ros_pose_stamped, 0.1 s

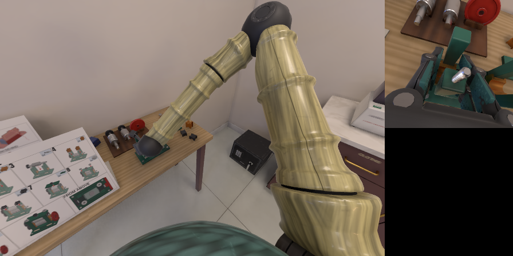R 628 139 858, 66 36 -66, 47 -88 -1, 31. Camera 133 -19 1360, 74 -17 -65, -23 -97 0
pose: {position: {x: 0.6279, y: 0.1393, z: 0.8576}, orientation: {x: -0.885, y: -0.218, z: -0.398, w: 0.103}}
gripper: {position: 0.0310}

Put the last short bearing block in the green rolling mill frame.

pose: {position: {x: 0.6286, y: 0.1383, z: 0.8566}, orientation: {x: -0.885, y: -0.219, z: -0.399, w: 0.102}}
gripper: {position: 0.0417}
